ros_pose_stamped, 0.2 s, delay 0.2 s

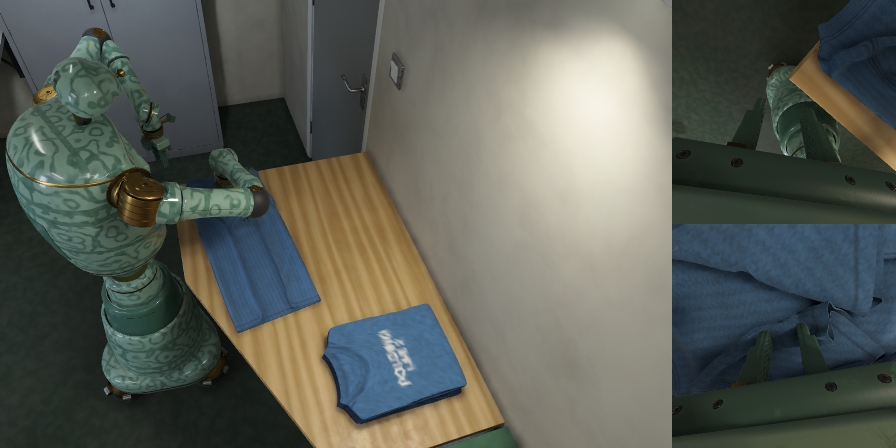R 394 -45 23, -1 0 -100, -18 -98 0, 30. L 282 194 126, -1 -1 -100, 5 -100 1, 40. Base. Camera -190 -1143 1381, 46 44 -77, 74 -67 5
right_pose: {position: {x: 0.3938, y: -0.0445, z: 0.0232}, orientation: {x: 0.996, y: -0.093, z: -0.004, w: 0.000}}
right_gripper: {position: 0.0296}
left_pose: {position: {x: 0.2821, y: 0.1937, z: 0.1263}, orientation: {x: 1.000, y: 0.024, z: -0.003, w: 0.004}}
left_gripper: {position: 0.0404}
base: {forward: 0.0000, left: 0.0000, turn_left: 0.000}

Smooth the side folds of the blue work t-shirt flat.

right_pose: {position: {x: 0.4203, y: -0.0460, z: 0.0225}, orientation: {x: 0.996, y: -0.093, z: -0.003, w: 0.000}}
left_pose: {position: {x: 0.2822, y: 0.1938, z: 0.1263}, orientation: {x: 1.000, y: 0.024, z: -0.003, w: 0.004}}
base: {forward: 0.0001, left: 0.0002, turn_left: 0.000}
